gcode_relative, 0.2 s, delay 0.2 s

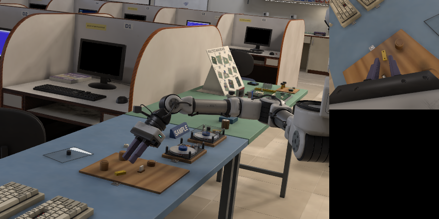R 790 -6 59, 36 59 -73, 84 -54 -2, 25. Camera 242 1366 578, 30 -93 -23, -94 -33 8

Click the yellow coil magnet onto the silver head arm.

G91 G1 X0.1 Y0.0 Z0.0
